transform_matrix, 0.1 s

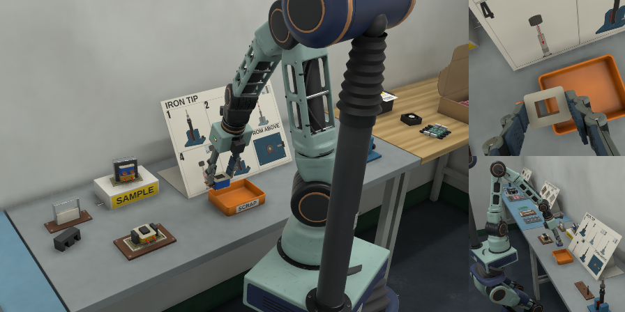R 397 -165 919, 29 -13 -95, -40 -92 0, 51. Camera -348 885 1675, 49 -73 -48, -82 -57 3
matrix: 0.870 -0.397 0.293 0.397 -0.374 -0.918 -0.131 -0.165 0.321 0.005 -0.947 0.919; gripper: 0.051

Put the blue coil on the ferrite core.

matrix: 0.937 -0.145 0.317 0.408 -0.139 -0.989 -0.043 -0.126 0.320 -0.004 -0.947 0.920; gripper: 0.040
